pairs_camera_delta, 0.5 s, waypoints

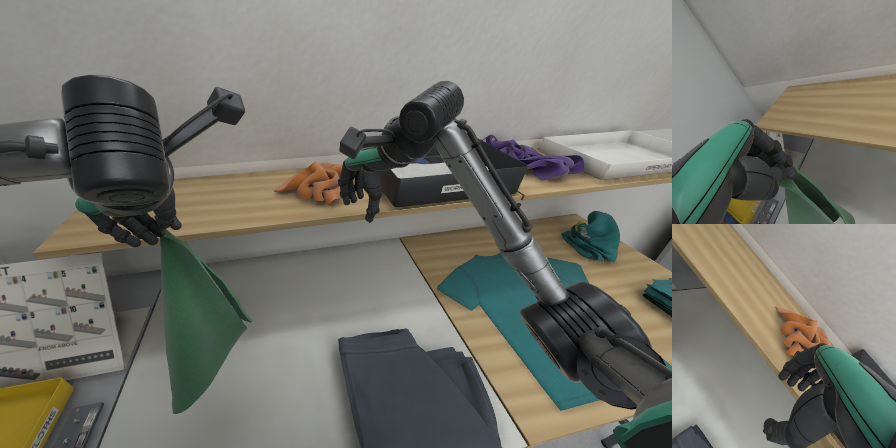R 43 -33 508, -2 78 62, -52 -54 66, 50, tips 15 14 124, 21 79 126, 4 79 125, -13 80 122, -27 82 109. L -230 3 375, -5 59 81, 83 48 -30, 0, tips 13 -57 117, 21 -44 122, 2 -57 126, -12 -48 122, -28 -51 109. Base. Head -12 36. Camera 1503, 0 -81 -59

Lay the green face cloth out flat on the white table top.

R: grip=+1 thumb thumb_x=+0 thumb_y=+0 thumb_z=+0 index index_x=+0 index_y=+0 index_z=+0 middle middle_x=+0 middle_y=+0 middle_z=+0 ring ring_x=+0 ring_y=+0 ring_z=+0 little little_x=+0 little_y=+0 little_z=+0 | L: position x=+3 y=+19 z=+32 rotation rx=+4.8 ry=-9.9 rz=-11.0 thumb thumb_x=+6 thumb_y=-17 thumb_z=-11 index index_x=-2 index_y=+9 index_z=-5 middle middle_x=+3 middle_y=+13 middle_z=-7 ring ring_x=+0 ring_y=+0 ring_z=+0 little little_x=+0 little_y=+0 little_z=+0 | base forward=+0 left=+0 turn_left=+0.0 | head pan=+0.1 tilt=+0.0
